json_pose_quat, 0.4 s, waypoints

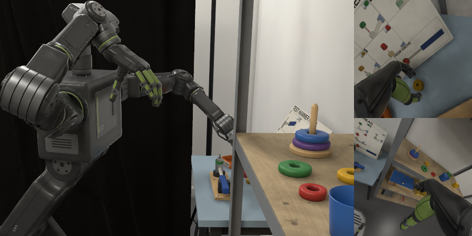R 270 -221 424, 0 0 -100, 100 -1 0, 96, tips 15 -12 123, 21 106 124, 4 106 125, -13 107 122, -28 104 102. L 553 320 32, 1 0 -100, -98 -18 -1, 51, tips 15 -14 125, 24 -79 125, 7 -79 125, -10 -40 66, -21 -39 60. Base. Camera 591 -1173 636, -21 94 -25, 98 22 1
{"right": {"position": [0.270, -0.221, 0.424], "rotation": [0.001, -0.711, -0.703, 0.000], "gripper": 0.096, "thumb": [0.015, -0.012, 0.123], "index": [0.021, 0.106, 0.124], "middle": [0.004, 0.106, 0.125], "ring": [-0.013, 0.107, 0.122], "little": [-0.028, 0.104, 0.102]}, "left": {"position": [0.553, 0.320, 0.032], "rotation": [0.001, -0.768, 0.640, -0.003], "gripper": 0.051, "thumb": [0.015, -0.014, 0.125], "index": [0.024, -0.079, 0.125], "middle": [0.007, -0.079, 0.125], "ring": [-0.010, -0.040, 0.066], "little": [-0.021, -0.039, 0.060]}, "base": [0.000, 0.000, 0.000]}

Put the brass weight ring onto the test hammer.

{"right": {"position": [0.270, -0.220, 0.424]}, "left": {"position": [0.552, 0.321, 0.015], "rotation": [0.002, -0.768, 0.640, -0.003], "index": [0.024, -0.080, 0.126], "ring": [-0.010, -0.040, 0.065]}}
